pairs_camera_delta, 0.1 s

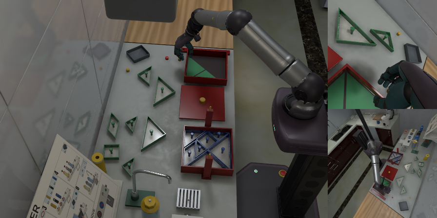R 113 -267 1895, 27 62 74, -96 20 19, 26, tips 15 26 125, 21 67 126, 4 68 125, -12 68 122, -28 70 109. Base. Camera 1363, 0 -65 -76

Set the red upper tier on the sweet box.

position x=+0 y=+1 z=+4 rotation rx=+0.0 ry=+0.2 rz=+0.2 grip=+1 thumb thumb_x=+0 thumb_y=+0 thumb_z=+0 index index_x=+0 index_y=+0 index_z=+0 middle middle_x=+0 middle_y=+0 middle_z=+0 ring ring_x=+0 ring_y=+1 ring_z=+0 little little_x=+0 little_y=+0 little_z=+0 | base forward=+0 left=+0 turn_left=+0.0
